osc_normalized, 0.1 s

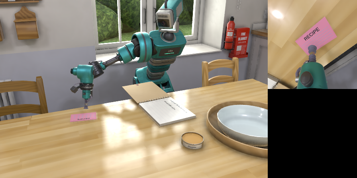R 366 -582 43, 21 -15 -96, -56 -83 1, 40. Camera 1495 -712 606, -87 30 -38, 33 94 -2

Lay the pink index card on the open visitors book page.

[0.005, -0.017, 0.004, -0.019, 0.007, -0.040, -1.00]
